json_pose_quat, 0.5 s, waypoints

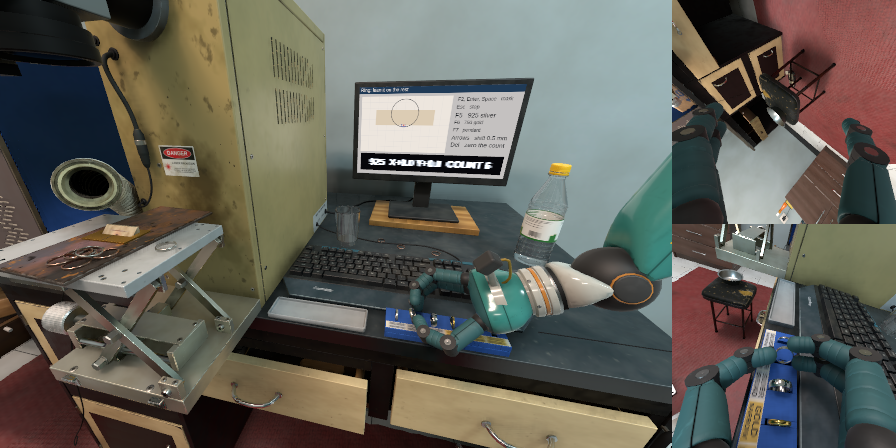R 372 -318 782, 69 59 -43, 72 -62 31, 12, tips 0 -16 130, 12 11 129, -12 15 131. L 94 322 613, 82 -8 -57, -41 61 -68, 126, tips 0 75 145, 12 -74 147, -12 -74 147. Base. Head -34 23. Camera 184 -52 1055, 76 -52 -39, -57 -82 0
{"right": {"position": [0.372, -0.318, 0.782], "rotation": [0.095, -0.731, -0.423, -0.528], "gripper": 0.012, "thumb": [0.000, -0.016, 0.130], "index": [0.012, 0.011, 0.129], "middle": [-0.012, 0.015, 0.131]}, "left": {"position": [0.094, 0.322, 0.613], "rotation": [0.401, -0.376, 0.801, -0.236], "gripper": 0.126, "thumb": [0.000, 0.075, 0.145], "index": [0.012, -0.074, 0.147], "middle": [-0.012, -0.074, 0.147]}, "base": [0.000, 0.000, 0.000], "head": [-0.601, 0.400]}

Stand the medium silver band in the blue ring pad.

{"right": {"position": [0.371, -0.319, 0.780], "gripper": 0.000, "thumb": [0.000, -0.012, 0.127], "middle": [-0.012, 0.010, 0.128]}}
